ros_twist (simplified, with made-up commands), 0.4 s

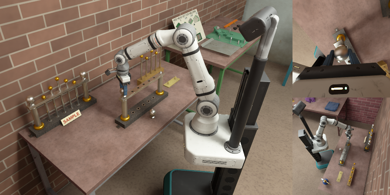R 544 -119 1034, 0 -1 -100, 51 -86 0, 45. Base. Camera 307 1081 1864, 7 -81 -58, -100 -9 1

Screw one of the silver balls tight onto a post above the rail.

twist: {linear: {x: 0.001, y: 0.000, z: -0.001}, angular: {x: -0.02, y: 0.00, z: -1.25}}
gripper: {position: 0.039}
cmd_vel: {linear: {x: 0.000, y: 0.000}, angular: {z: 0.000}}
